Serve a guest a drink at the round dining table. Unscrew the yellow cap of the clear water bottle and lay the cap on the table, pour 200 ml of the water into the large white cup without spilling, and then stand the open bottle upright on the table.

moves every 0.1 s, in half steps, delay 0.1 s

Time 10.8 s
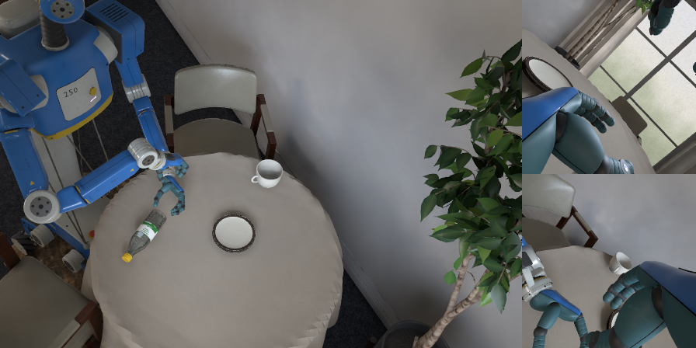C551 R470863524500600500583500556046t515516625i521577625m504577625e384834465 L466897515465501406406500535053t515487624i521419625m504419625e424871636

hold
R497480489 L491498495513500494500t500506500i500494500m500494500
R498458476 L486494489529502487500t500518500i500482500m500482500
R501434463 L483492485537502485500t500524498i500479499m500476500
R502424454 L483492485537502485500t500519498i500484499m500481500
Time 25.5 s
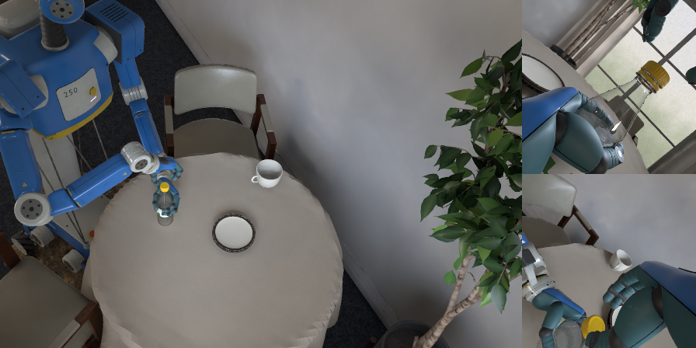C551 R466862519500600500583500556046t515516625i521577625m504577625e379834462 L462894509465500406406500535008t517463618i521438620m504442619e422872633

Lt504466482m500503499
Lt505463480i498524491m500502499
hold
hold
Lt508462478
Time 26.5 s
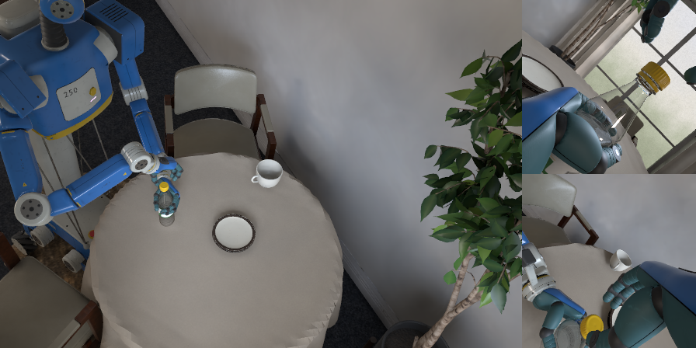C551 R465863519500600500583500556040t515521624i521575625m504576625e378835462 L462893509464500407407499536008t513465620i519439621m504445619e423872634

R494528494t500496500i500501500m500499500 L489512503506498510500
R497526498t500496500 L492512502
R498524499t499492501
L495514501
Rt500499500 Li498523492m500504498
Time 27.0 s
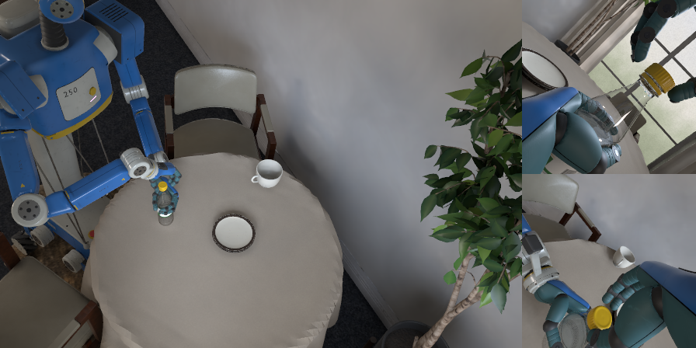C551 R465869518500600500583500556042t515518624i521575625m504575625e376837463 L461894509465501406407495535008t513464620i522439621m504444619e423872635

hold
Lt509463479m500505497
hold
hold
hold
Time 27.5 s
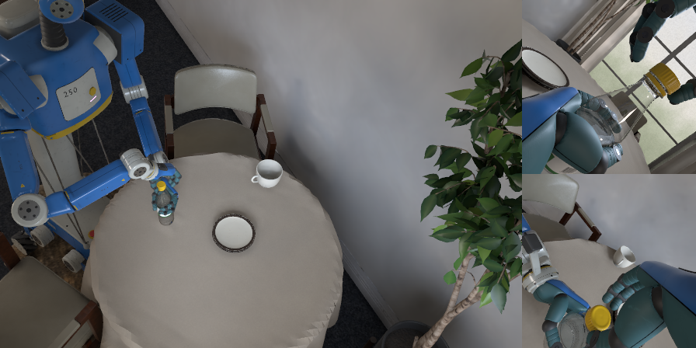C551 R465869518500600500583500556043t515518624i521575625m504575625e376837463 L460894510465501406407494535008t515465620i527439621m504444618e423872635

R499502497
hold
Lt508463480i492523491m501506497
hold
hold
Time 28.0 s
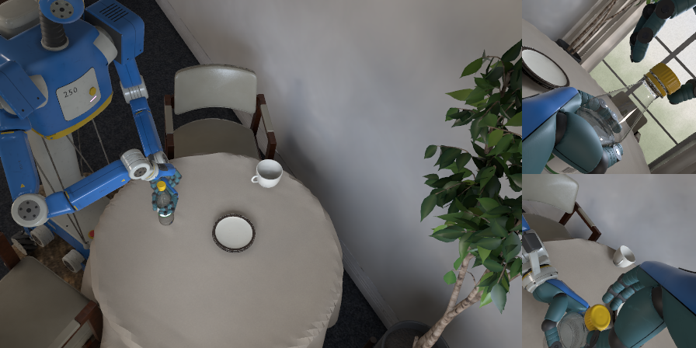C551 R465869518500600500583500556042t515518624i521575625m504575625e376837463 L460894510465501406407493535008t515465620i527440621m505444618e423872635

hold
hold
Lt509462479m500507496
hold
hold
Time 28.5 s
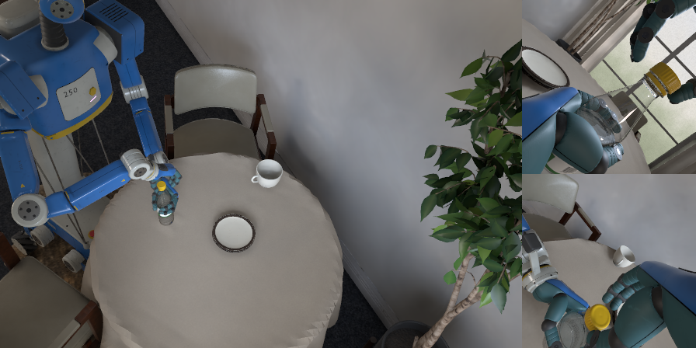C551 R465869518500600500583500556042t515518624i521575625m504575625e376837463 L460894510465501406407493535008t516465620i527440621m505445618e423872635

hold
hold
Li492524490m500507495
hold
hold
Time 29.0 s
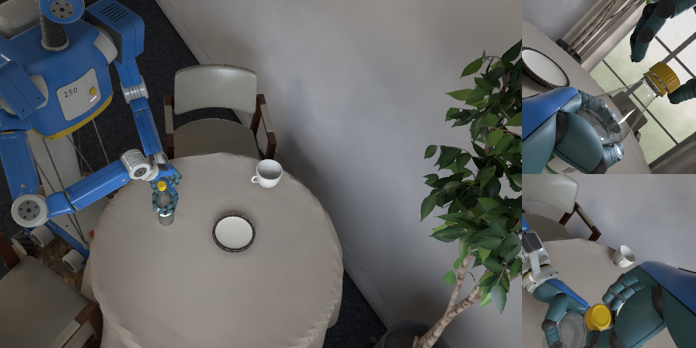C551 R465869518500600500583500556042t515518624i521575625m504575625e376837463 L461894510465501406407494535007t516465620i525440621m505445618e423872635

hold
Li495523492
hold
R497502501501500498500t500502500i500498500m500498500
R493498503499500495500t501510499i500495500m500497500
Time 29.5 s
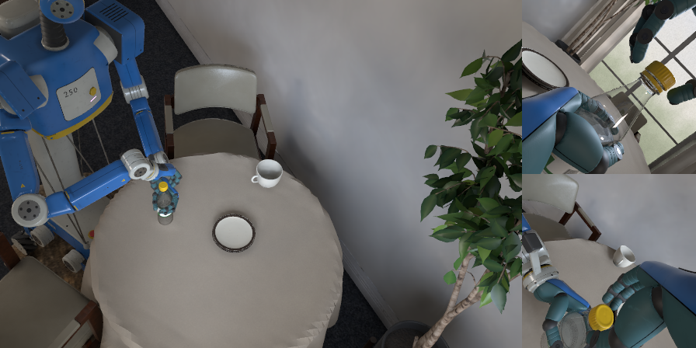C551 R465869518500600500583500556042t515518624i521575625m504575625e376837463 L461894510465501406407494535008t516465620i522438622m505446617e423872635

R487494506494500490500t500502500i500498500m500498500
R486496503496500491500t501514498i500492499m500496499 Lt509463480i498524491m500507495
Rt499497500i500501500m500501500
hold
R500500500t499496501i500498501m500497501
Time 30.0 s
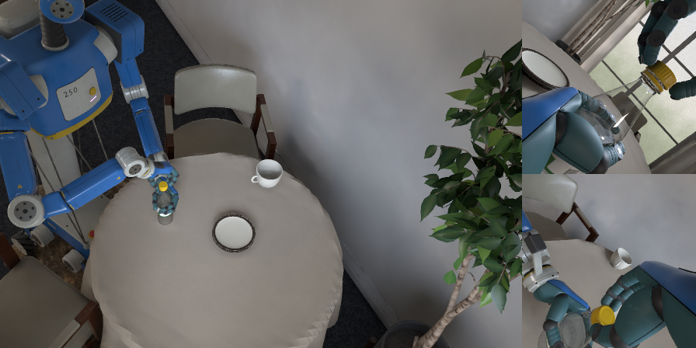C551 R463868519505600498583497556034t515523624i521571625m504573625e373838462 L461894510465501406407494535008t518465620i525439621m506446617e423872635

Rt500498501
hold
Ri500494500m500495500
Ri500494500m500495500
Ri500494500m500495500 Lt507463480i495524490
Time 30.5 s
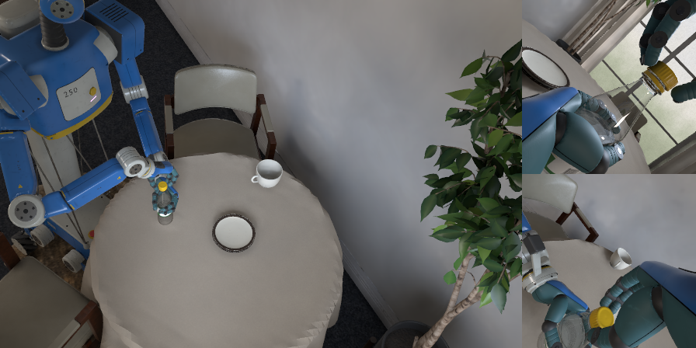C551 R464868519505600498582497556029t515521625i521565626m504566625e374838462 L461894510465501406407494535008t518465620i525439621m506446617e423872635

Ri500499500m500495500
Rt500502499i500498499m500499499
Rt502522495i500485495m500493497 Li500520493
Rt504542483i499471487m501486493 Li501519494
Rt507554469i498462479m501480490
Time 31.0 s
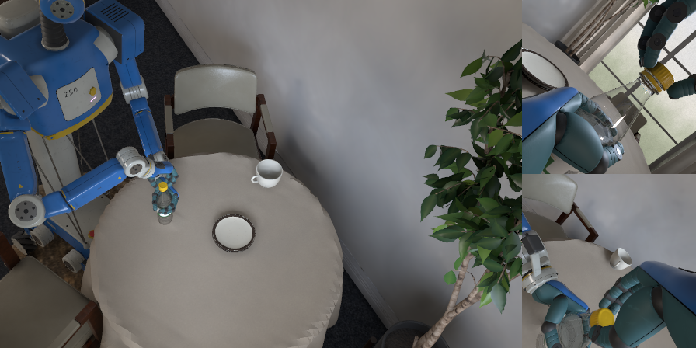C551 R464868519505600498582497557022t516525624i521561625m504564625e374838462 L461894509465501406407495535007t517465620i521440621m506446617e423872634

Rm501479490 Li498521493
Ri498464479m501478489
hold
Rm499477488 Li503520494
hold
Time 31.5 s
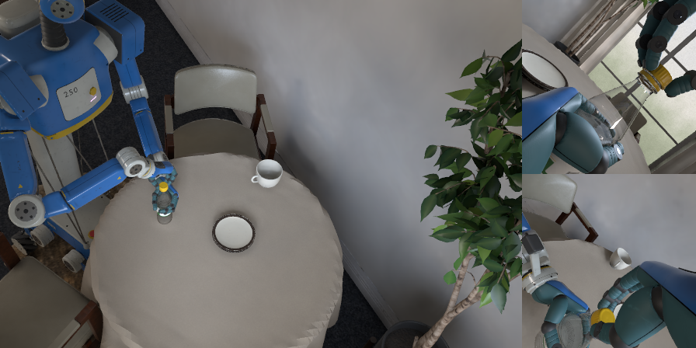C551 R464868519505600498583497556019t513527624i522558625m512565625e374838462 L460894509465502406406495535007t518465620i516439621m505447616e423872634

Rt510551469i497467481m493476488
R500502496498500499500t508540473i498477486m496481492 Lt503463481i503521493
Rt510533478m497486494
hold
R500500496t503490507i501512507m496502503 Lt501463481
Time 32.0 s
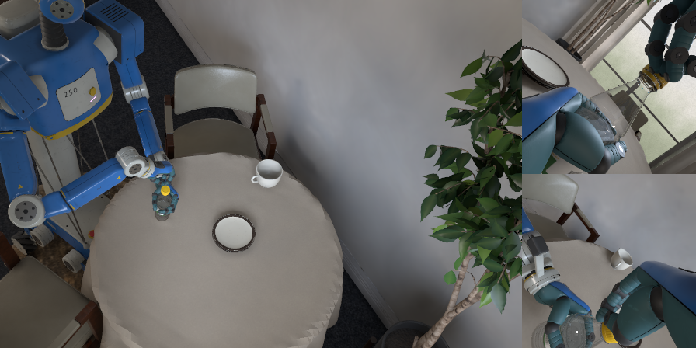C551 R463868520505600498582497557000t511551617i520537617m505556623e374838462 L461894509464502407407493535007t520465620i518439621m505448615e424872635

Rt504491508i501513509m499498502
hold
R501498494t505487504i501515503m500504500
R501486494m500505500
R501476494t505485503i501517502m500507499 L496506507t500464481i502522493
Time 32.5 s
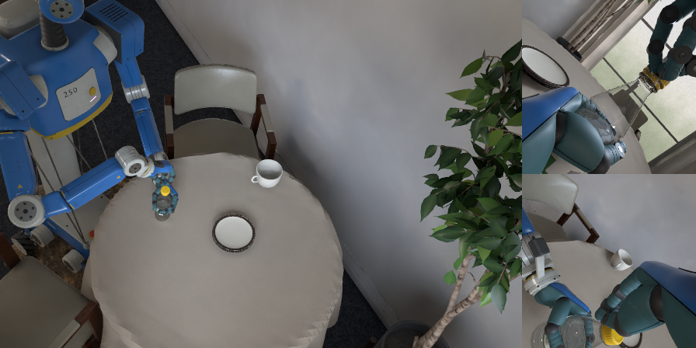C551 R463867519505600498582497557000t511545622i521549623m504559626e374837462 L460894509464501407407492536006t520465620i518439621m505448615e424871635

R502468497 L496500507
R500474500t500488501i500510501m500508499 L500496504
R500484500t499479500i500518500m500517500
Rt500482500i500517500
hold
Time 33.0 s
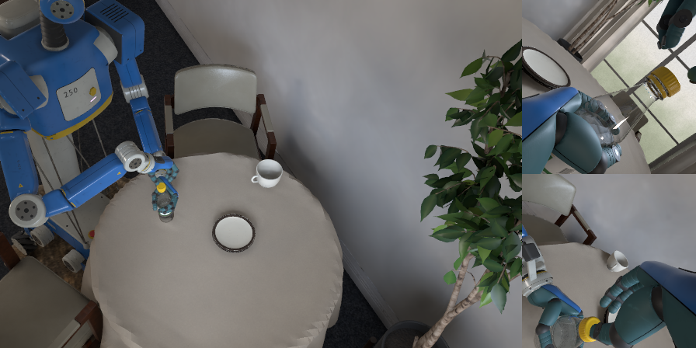C551 R464862519505600498582497557042t515519625i521575626m504576625e375835461 L461894510465501406407492535006t513465620i524440622m506448615e423872635

L496498500
hold
Lt508464482i496521492
hold
hold
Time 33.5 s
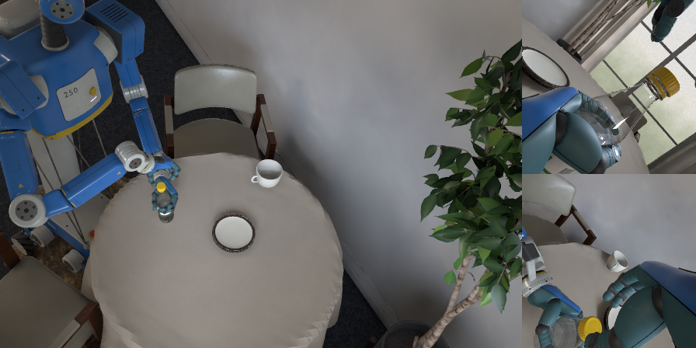C551 R464862519505600498582497557051t515514625i521579626m504579625e375835461 L460894510465500406407493535006t513465620i521440621m505448615e422872635

hold
hold
hold
R495502501
Lt508464481
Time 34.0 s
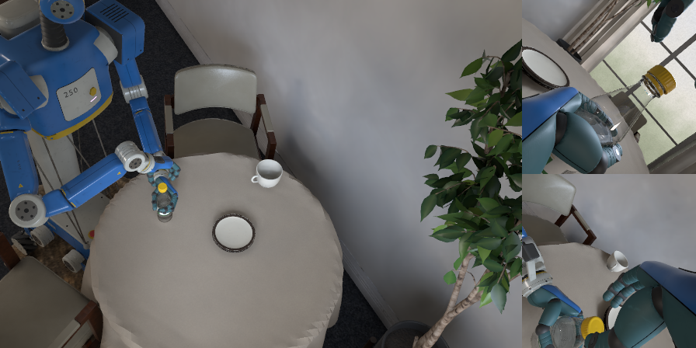C551 R463862519505600498582497557051t515514625i521579626m504579625e375835461 L460894510465500406407493535006t514465620i520440621m505448615e422872635

hold
hold
hold
hold
hold
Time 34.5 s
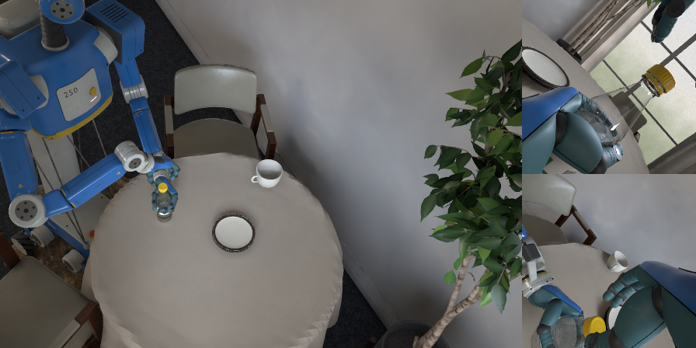C551 R463862519505600498582497557051t515514625i521579626m504579625e375835461 L460894510465500406407493535006t515465620i520440621m505448615e422872635

hold
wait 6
R501508491508500502500t500503500i500499500
R502516485516500505500t500509499i500495500m500498500
R500524484t500502500i500499500m499500500
R497526493i500499500m500498500
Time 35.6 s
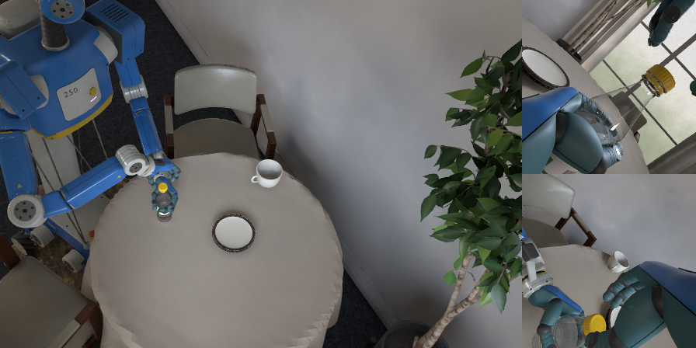C551 R464864517503600504583495556044t515519624i521577626m504578625e373836461 L460894510465500406407493535006t515465620i520440621m505448615e422872635

R497524501m500499500
R496518502
R497510501
hold
hold
